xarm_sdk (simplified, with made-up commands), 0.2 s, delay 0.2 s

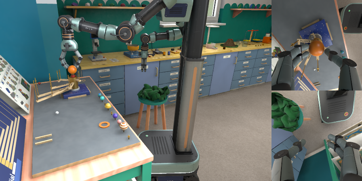R 175 -255 46, 0 -3 -100, 13 99 -3, 60, tips 0 -39 146, 12 38 146, -12 38 146. L 619 154 182, 0 0 -100, -100 6 0, 41, tips 0 30 145, 12 -29 146, -12 -29 146. Base. Camera 291 1215 477, -3 -92 -39, -100 3 1
right.set_servo_cartesian([174.8, -254.8, 46.2, -178.1, 0.4, 172.7])
right.set_gripper_position(401)
right.move_thumb(0.0, -38.9, 145.5)
right.move_index(11.5, 37.7, 146.4)
right.move_middle(-11.5, 37.7, 146.4)
left.set_servo_cartesian([619.3, 154.0, 182.2, 180.0, 0.1, -93.3])
left.set_gripper_position(279)
left.move_thumb(0.0, 29.7, 144.8)
left.move_index(11.5, -28.8, 146.4)
left.move_middle(-11.5, -28.8, 146.2)
base.move(0.0, 0.0, 0.0)

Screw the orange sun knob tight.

right.set_servo_cartesian([175.0, -254.7, 46.2, -178.1, 0.4, 172.7])
right.set_gripper_position(403)
right.move_thumb(0.0, -38.7, 145.6)
right.move_index(11.5, 38.3, 146.5)
right.move_middle(-11.5, 38.3, 146.5)
left.set_servo_cartesian([620.4, 152.6, 182.0, 179.8, -0.3, -39.6])
left.set_gripper_position(282)
left.move_thumb(0.0, 29.3, 144.8)
left.move_index(11.5, -28.4, 146.4)
left.move_middle(-11.5, -28.6, 146.2)
base.move(0.0, 0.1, 0.0)
